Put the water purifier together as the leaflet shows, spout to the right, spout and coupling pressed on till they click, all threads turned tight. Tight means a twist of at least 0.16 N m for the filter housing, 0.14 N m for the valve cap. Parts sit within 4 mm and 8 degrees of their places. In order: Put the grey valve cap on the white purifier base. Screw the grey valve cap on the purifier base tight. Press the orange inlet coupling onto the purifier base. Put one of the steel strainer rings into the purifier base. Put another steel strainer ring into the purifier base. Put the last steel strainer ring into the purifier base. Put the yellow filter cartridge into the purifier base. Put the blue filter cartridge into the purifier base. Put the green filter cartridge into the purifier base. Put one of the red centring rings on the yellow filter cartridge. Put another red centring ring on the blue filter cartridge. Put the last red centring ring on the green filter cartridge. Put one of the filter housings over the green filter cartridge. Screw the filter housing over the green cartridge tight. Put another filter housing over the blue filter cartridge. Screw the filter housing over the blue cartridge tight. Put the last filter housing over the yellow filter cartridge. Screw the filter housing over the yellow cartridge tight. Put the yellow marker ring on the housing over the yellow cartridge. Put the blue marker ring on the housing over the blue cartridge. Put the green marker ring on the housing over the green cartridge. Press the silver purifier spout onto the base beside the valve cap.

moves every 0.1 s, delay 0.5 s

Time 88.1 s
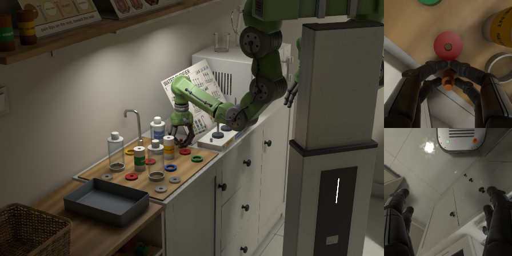C522 R622698796500600500404500472126t518426647i518574647m482574647r482426647e657663733 L492733764500600500404500472004t519510644i518491645m482483646r482518646e550684715

Lt500496498i500508497m500516494r500484494
Lt500503501i500498501m500506498r500494498
Lt500505501i500495502m500503499r500497499
Lt500504501i500495502
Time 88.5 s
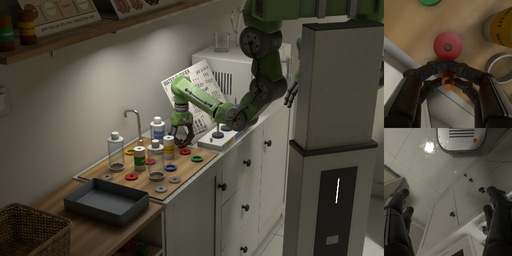C522 R622698796500600500404500472126t518426647i518574647m482574647r482426647e657663733 L492733764500600500404500471000t519505642i518496642m482485646r482517646e550684715

Lt500496499i500506498m500512496r500488496
Lt500488495i500517492m500521491r500479491
Lt500493498i500510495m500515494r500484494
Lt500509501i500492501m500503498r500496498
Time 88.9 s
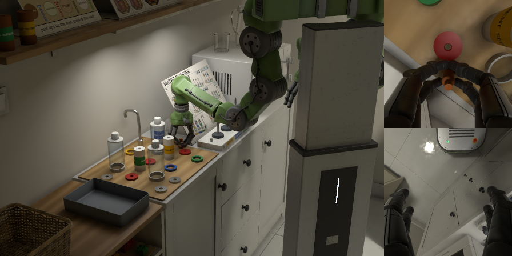C522 R622698796500600500404500472126t518426647i518574647m482574647r482426647e657663733 L492733764500600500404500472000t519509644i518493644m482484646r482518646e550684715

Lt500519503i500479504m500493501r500505501
Lt500519503i500478504m500492501r500507501
Lt500511502i500485503m500492501r500507501
L501498499i500494500m500496500r500504500
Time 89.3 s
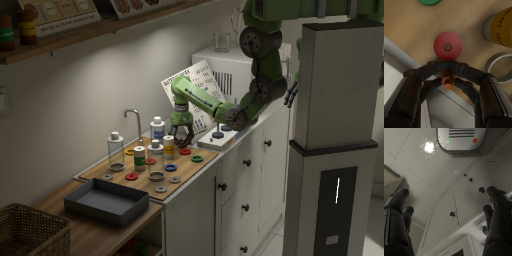C522 R622698796500600500404500472126t518426647i518574647m482574647r482426647e657663733 L492733764500600500404500472000t519507643i518495643m482484646r482517646e550684715

L501490500t499500500i500499500m500499500r500501500
L501479500500499500500t500499500i500501500
L501466501500492500500i500501500
L501456504500483500500t500499500
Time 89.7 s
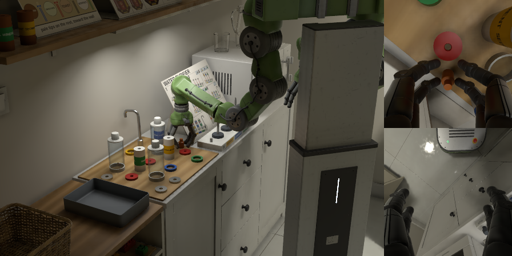C522 R622698796500600500404500472126t518426647i518574647m482574647r482426647e657663733 L492733764500600500404500472035t519526646i518475647m482477647r482523647e550684715

L501456505500473500500t500499500
L501464504500466499500i500501500
L500474502499467499500t500499500
L499482499499472499500
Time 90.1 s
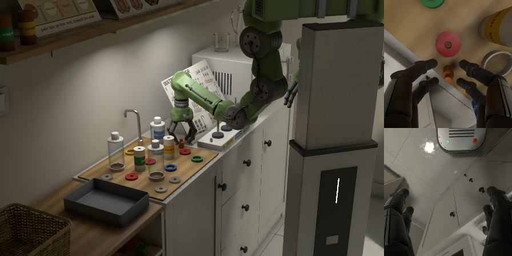C522 R622698796500600500404500472126t518426647i518574647m482574647r482426647e657663733 L492724764500600501406500467035t519525646i518475647m482476647r482524647e549681716

L499489496500477500500i500501500
L498492494500480500500
L497494493500481500500
L496497493500481500500
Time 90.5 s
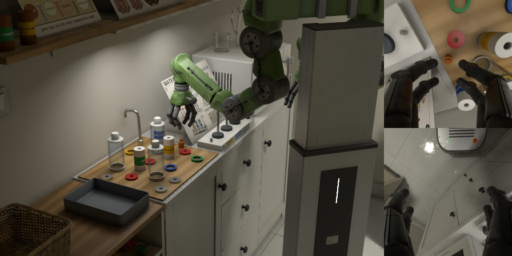C522 R622698796500600500404500472126t518426647i518574647m482574647r482426647e657663733 L492708766500600500433500426033t519524646i518475647m482476647r482524647e546674719

L495499492500481500500
L494501492500479500500
L494505491500477500500
L494508490500475500500
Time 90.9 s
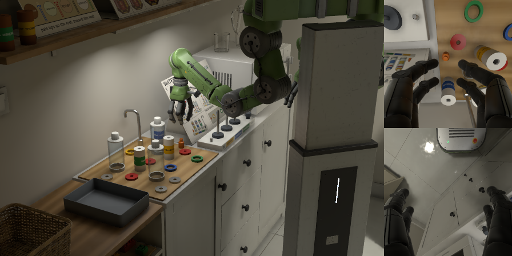C522 R622698796500600500404500472126t518426647i518574647m482574647r482426647e657663733 L491705764500600500458500409032t519524646i518476647m482476647r482524647e546671718

L494512491500473500500
L495515493500472500500
L497515497500474500500
L500513501500477500500
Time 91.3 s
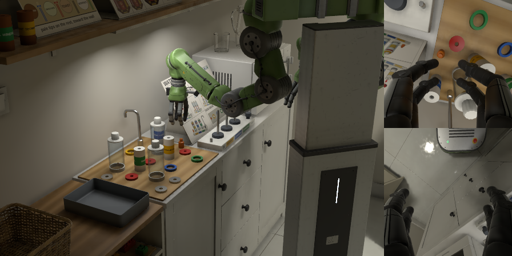C522 R622698796500600500404500472126t518426647i518574647m482574647r482426647e657663733 L488706761500600500485500401032t519524646i518476647m482476647r482524647e545671718

L502512506500477501500
L503511510500477501500
L503508513501479500500
L503505513501483500500
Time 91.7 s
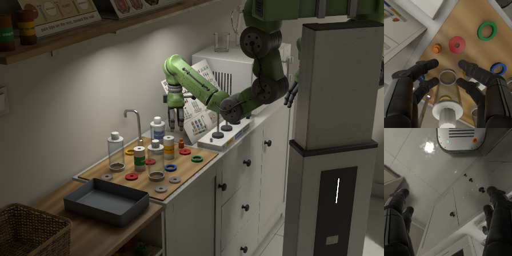C522 R622698796500600500404500472126t518426647i518574647m482574647r482426647e657663733 L486712758500600500525500403032t519524646i518476647m482476647r482524647e544677717

L503501509500490500500
Le505483497
L501499499
hold
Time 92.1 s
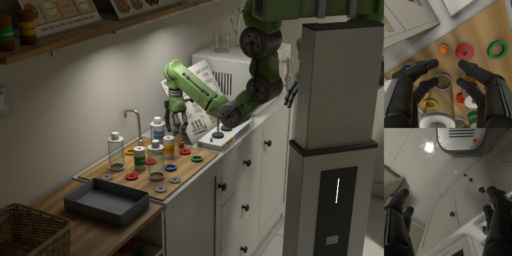C522 R622698796500600500404500472126t518426647i518574647m482574647r482426647e657663733 L486717763500600500556500417032t519524646i518476647m482476647r482524647e543682719

L501500499
L502508498
L502518497e506508495
L502523497e508508494
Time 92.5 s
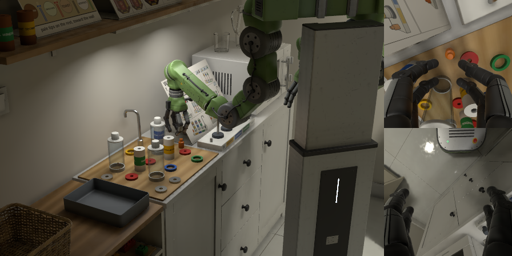C522 R622698796500600500404500472126t518426647i518574647m482574647r482426647e657663733 L487718765500600500563500422032t519524646i518476647m482476647r482524647e543683720

L501524498501500501500t500498500i500503500m500503500r500498500
L501523498t500496500i500506500m500506500r500495500
L501518499t500496500
L501511499t500496500i500506500m500506500r500495500
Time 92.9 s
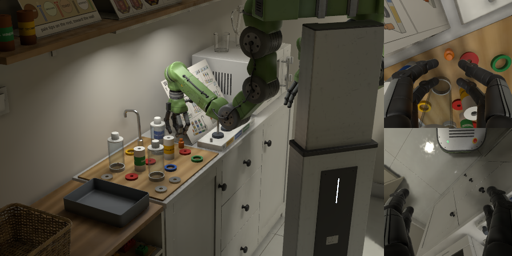C522 R622698796500600500404500472126t518426647i518574647m482574647r482426647e657663733 L487722764500600500563500422032t519524646i518476647m482476647r482524647e544685719

Lt500496500i500506500m500506500r500495500
Lt500498500i500501499m500506499r500495500
L501499499500500500500t500501500i500500499m500506500r500495500
Lm500505500r500495500
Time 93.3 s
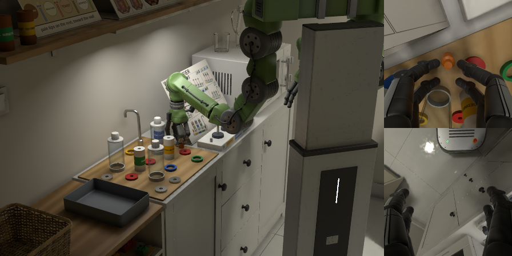C522 R622698796500600500404500472126t518426647i518574647m482574647r482426647e657663733 L487732764500600500563500422023t519520646i518481647m482481647r482520647e546688718

Lm500505500r500495500
Lm500506500r500495500
Lm500505500r500495500
Lm500504500r500495500
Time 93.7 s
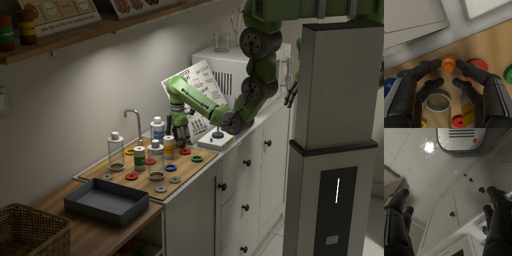C522 R622698796500600500404500472126t518426647i518574647m482574647r482426647e657663733 L487733764500600500563500422022t519520647i518481647m482488647r482514647e546688717

Lm500501500r500497500
Lt500489497i500515495m500514493r500486493
Lt500479491i500529486m500529482r500473483
Lt500471485i500539476m500538471r500463472
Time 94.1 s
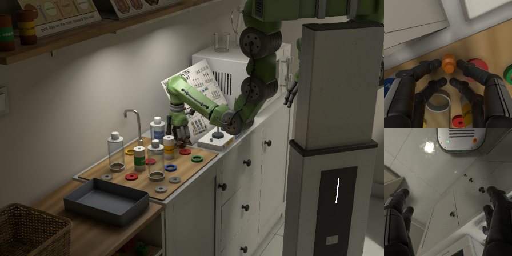C522 R622698796500600500404500472126t518426647i518574647m482574647r482426647e657663733 L487733764500600500563500422023t519520647i518482647m482494647r482509647e546688717

Li500538477r500465474
L501492499i500538477m500537472r500464474
L501485499
L501483500
L501485500
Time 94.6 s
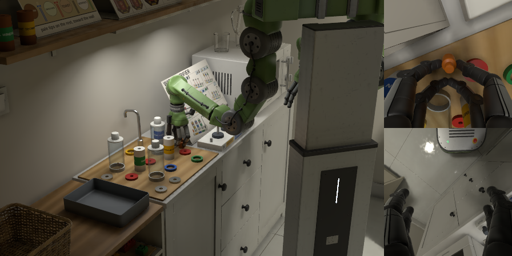C522 R622698796500600500404500472126t518426647i518574647m482574647r482426647e657663733 L487733764500600500563500422017t519517646i518484646m482496646r482505645e546688717

L500490499
L500496499
hold
hold
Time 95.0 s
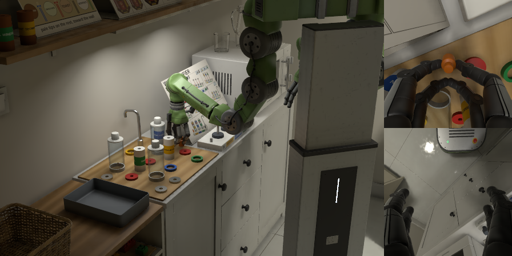C522 R622698796500600500404500472126t518426647i518574647m482574647r482426647e657663733 L487728764500600500563501422017t519517645i518484646m482496646r482505645e546687718

L501489497
L501477494500501500500
L502467494500502500500
L504461495500503500500
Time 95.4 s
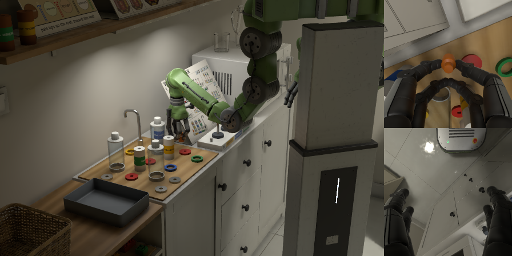C522 R622698796500600500404500472126t518426647i518574647m482574647r482426647e657663733 L487726764500600500563500422017t519517645i518484646m482496646r482505645e545686718

L508459502500503500500
L515460512499504499500
L523467523499505499500
L533479531500505500500e509476506
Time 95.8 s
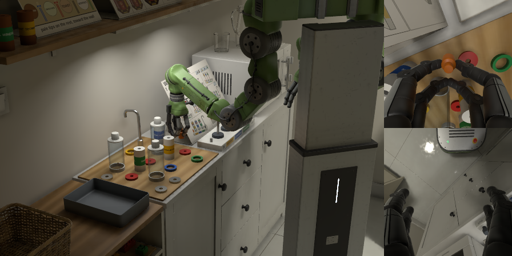C522 R622698796500600500404500472126t518426647i518574647m482574647r482426647e657663733 L488715762499600501561501421017t519517645i518484646m482496646r482505645e545683718

Re500501500 L538494534501505500500e511488505
L538508533501504500500e511498505
Re500502500 L533515526500503500500e509502504
L524513518501502500500e507503502
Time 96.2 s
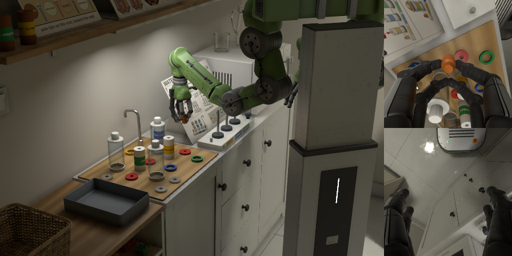C522 R622698796500600500404500472126t518426647i518574647m482574647r482426647e657663733 L494702767500600500556500417017t519517645i518484646m482496646r482505645e547667719

L514509510e504503500
L506504503501501499500
hold
hold
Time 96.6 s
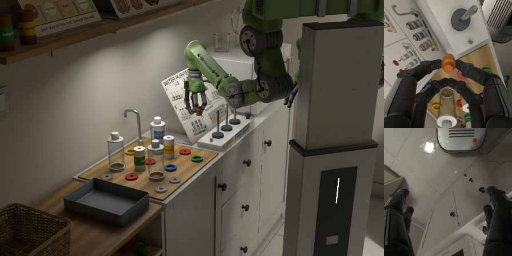C522 R622698796500600500404500472126t518426647i518574647m482574647r482426647e657663734 L510704782499600499551499414017t519517645i518484646m482496646r482505645e551664722

hold
B496501500
B484504500
B469508500
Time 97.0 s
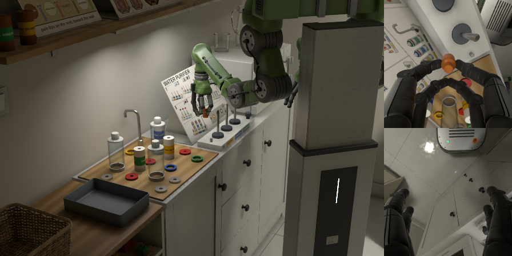C522 R622698796500600500404500472126t518426647i518574647m482574647r482426647e657663733 L512706784500600500550500413017t519517645i518484646m482496646r482505645e552664722

B457512500
B452513501
B456512501
B467509500
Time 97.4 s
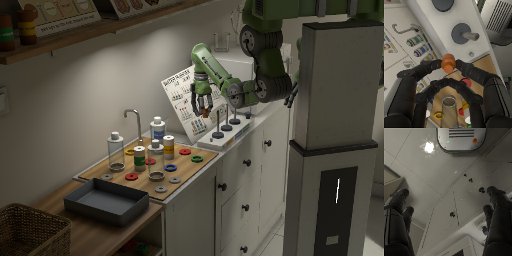C522 R622698794500600499404500472126t518426647i518574647m482574647r482426647e657663731 L512706783500600499550499413017t519517645i518484646m482496646r482505645e552664719

B483505500
L500503510
hold
hold
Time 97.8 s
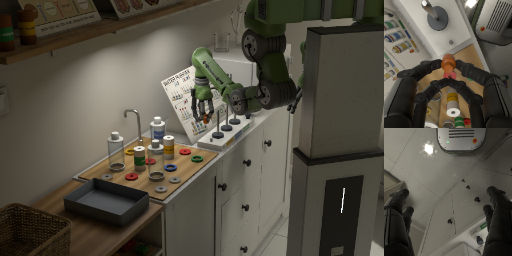C522 R622697769500600501404500471126t518426647i518574647m482574647r482426647e658663711 L513705757500600501550501414017t519517645i518484646m482496646r482505645e553664699

hold
hold
hold
hold
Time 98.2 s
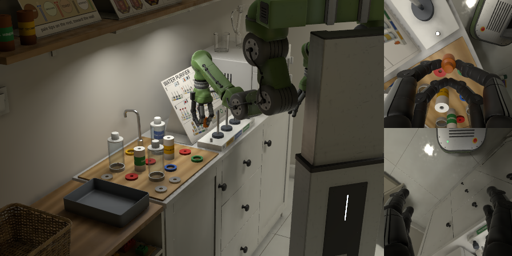C522 R622698770500600500404500471126t518426647i518574647m482574647r482426647e658663707 L512706758500600500550500413017t519517645i518484646m482496646r482505645e552664695

hold
Lt500474487i500539476
hold
L503504503500501500500
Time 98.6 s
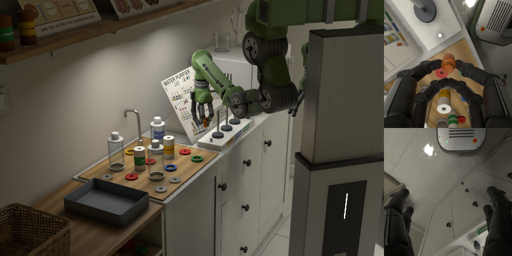C522 R622698768500600500404500471126t518426647i518574647m482574647r482426647e658663707 L513705756500600500550500414017t519517645i518484646m482496646r482505645e553664695

L506511507500502500500
L510520514500503501500
L513527521500504501500
L513526521501504500500
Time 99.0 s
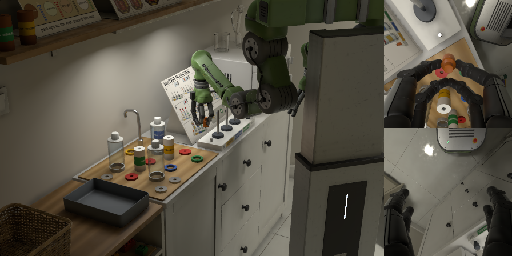C522 R622698770500600500404500471126t518426647i518574647m482574647r482426647e658663707 L512706758500600500550500414017t519517646i518484646m482496646r482505645e552664695

L510520516501503500500
L506511508
hold
hold
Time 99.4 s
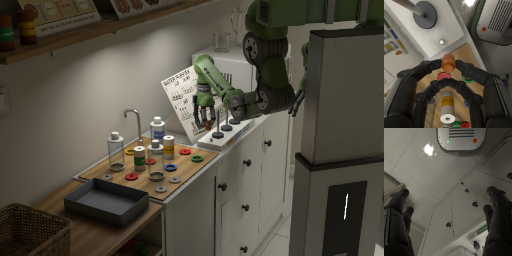C522 R622698769500600500404500471126t518426647i518574647m482574647r482426647e658663707 L517716765500600499546499411017t519517646i518484646m482496646r482505645e552669699

hold
L499506499
L499512499t500467481i500547466m500544462r500457464
L500514499t500465479i500548463m500546459r500455461
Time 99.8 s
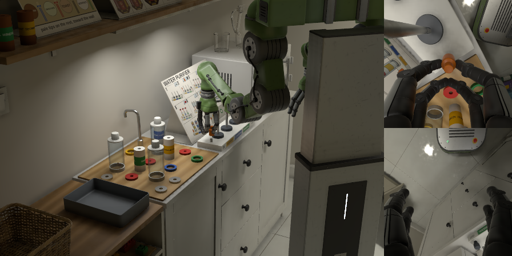C522 R622698769500600500404500471126t518426647i518574647m482574647r482426647e658663707 L519720768500600499544500410017t519517646i518484646m482496646r482505645e552671701

L500512499m500546458r500455460
L500510499i500548463
L500511499
L500514500
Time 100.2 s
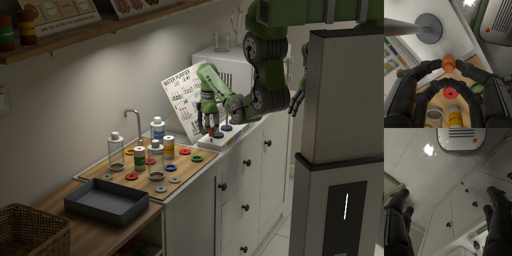C522 R622698769500600500404500471126t518426647i518574647m482574647r482426647e658663707 L518723768500600500544500410016t519517645i518484646m482496645r482505645e553673700

L501516500500500500500
L501518499t500464478i500548464
L500518500
L501517499i500547466
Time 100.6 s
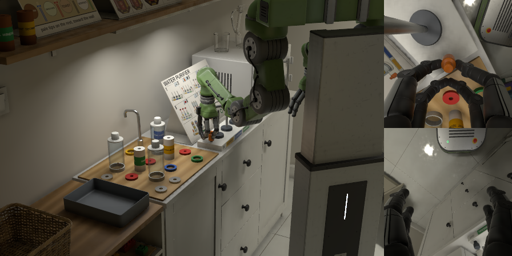C522 R622698769500600500404500471126t518426647i518574647m482574647r482426647e658663707 L518727768500600500544500410016t519517645i518485645m482497645r482505645e553674700

hold
Li500545469
hold
hold
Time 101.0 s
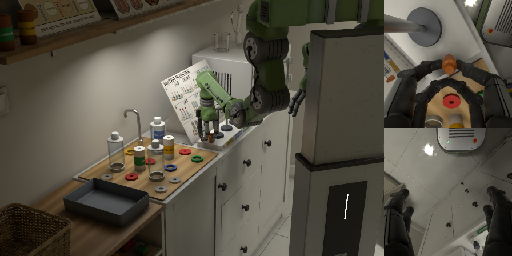C522 R622698769500600500404500471126t518426647i518574647m482574647r482426647e658663707 L518729768500600502544501410016t518518645i518487643m482497645r482505645e552675700

L503508499
L503504499
L503500499
L503496499
hold
Li500546467
